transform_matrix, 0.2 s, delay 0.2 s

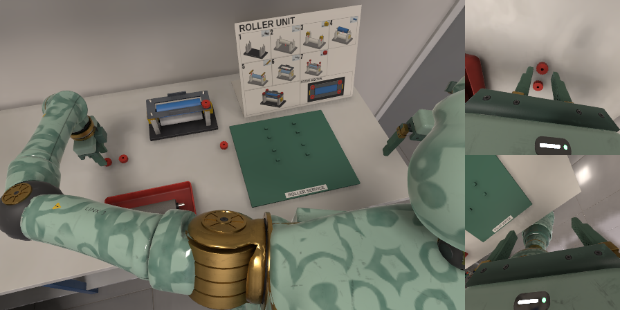R 350 -176 1068, 0 0 -100, -9 -100 0, 110. L 380 644 905, -1 0 -100, 95 30 -1, 37. Base. Camera -5 225 1584, 52 3 -85, 7 -100 0
right matrix: 0.996 -0.087 -0.004 0.350 -0.087 -0.996 0.004 -0.176 -0.005 -0.004 -1.000 1.068; gripper: 0.110
left matrix: -0.301 0.953 -0.009 0.380 0.954 0.301 -0.005 0.644 -0.002 -0.010 -1.000 0.905; gripper: 0.037
base: 0.000 0.000 0.000

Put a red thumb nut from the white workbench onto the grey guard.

right matrix: 0.996 -0.087 -0.005 0.350 -0.087 -0.996 0.004 -0.177 -0.005 -0.004 -1.000 1.067
left matrix: -0.299 0.954 -0.009 0.380 0.954 0.299 -0.001 0.644 0.002 -0.009 -1.000 0.902
